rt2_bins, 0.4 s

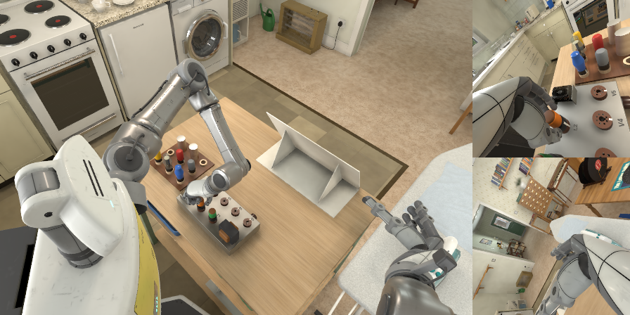R 616 -40 604, 5 99 -10, 89 -9 -44, 104, tips 9 -10 133, 25 112 135, 7 113 135, -11 113 131. L 270 370 101, 1 0 -100, 91 -41 1, 34, tips 14 -25 134, 26 -76 135, 6 -76 136, -11 -44 71. Camera 250 -283 1116, 15 63 -76, 98 -22 1

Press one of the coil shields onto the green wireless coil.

0 128 128 128 128 128 128 0 128 128 128 128 128 128 128 128 128 128 128 128 128 131 155 128 128 128 171 128 128 128 128 128 128 128 128 128 128 128 128
